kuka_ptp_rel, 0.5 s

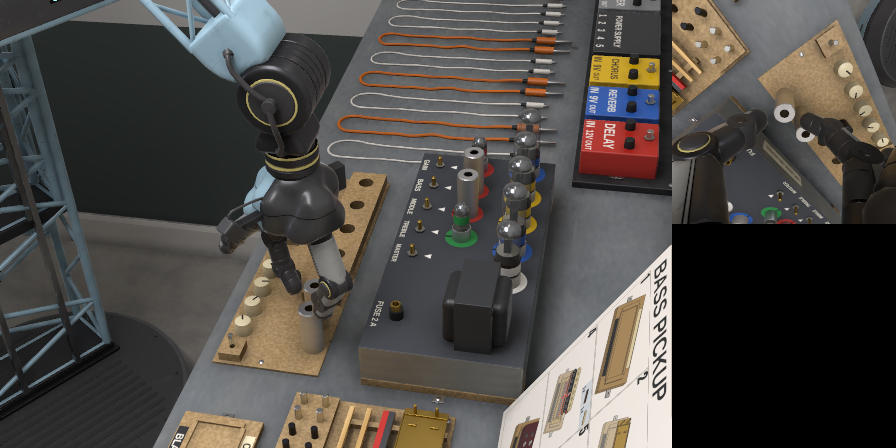R joints 13 53 28 96 -35 41 -143, 765 75 86, 0 0 -100, -100 9 0, 35, tips 0 -30 176, 30 125 157, 0 28 178, -30 122 159. Torso joints 667. Camera 1508 -495 867, -62 52 -59, 68 73 -7

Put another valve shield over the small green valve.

PTP_REL {A1 -1.30, A2 2.17, A3 -1.94, A4 -0.58, A5 -0.10, A6 -2.07, A7 0.01}
GRIP(25.8)
SET_thumb({thumb_x 0.0, thumb_y 5.4, thumb_z -0.1})
SET_middle({middle_x 0.0, middle_y -5.2, middle_z -0.3})
SET_torso({t1 -1.6})
